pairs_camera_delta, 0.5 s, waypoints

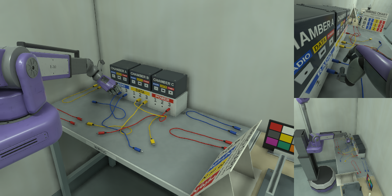R -173 -34 1379, 34 60 72, 75 29 -59, 4, tips 17 31 104, 18 64 105, 6 34 80, -8 29 70, -18 30 63. Base. Camera 1423, -2 -89 -46

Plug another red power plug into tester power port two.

position x=+99 y=+58 z=-135 rotation rx=-1.4 ry=+17.2 rz=+12.6 grip=+1 thumb thumb_x=+1 thumb_y=+0 thumb_z=+0 index index_x=+0 index_y=+0 index_z=+0 middle middle_x=+0 middle_y=+2 middle_z=+7 ring ring_x=+0 ring_y=+2 ring_z=+8 little little_x=+0 little_y=+3 little_z=+7 | base forward=+0 left=+0 turn_left=+0.0
